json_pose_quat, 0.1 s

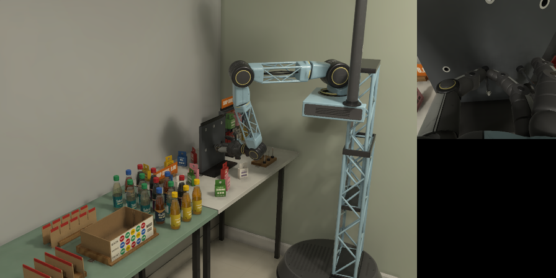R 688 58 944, 95 -29 -13, -30 -96 1, 0, tips 0 -13 175, 30 95 176, 0 10 178, -30 94 176. Base. Camera -308 2625 1901, 36 -88 -31, -92 -38 0
{"arm": {"position": [0.688, 0.058, 0.944], "rotation": [0.102, 0.744, -0.109, 0.651], "gripper": 0.000, "thumb": [0.000, -0.013, 0.175], "index": [0.030, 0.095, 0.176], "middle": [0.000, 0.010, 0.178], "ring": [-0.030, 0.094, 0.176]}, "base": [0.000, 0.000, 0.000]}

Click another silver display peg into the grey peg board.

{"arm": {"position": [0.693, 0.057, 0.943], "thumb": [0.000, -0.010, 0.174], "index": [0.030, 0.095, 0.177], "middle": [0.000, 0.002, 0.175], "ring": [-0.030, 0.095, 0.176]}}
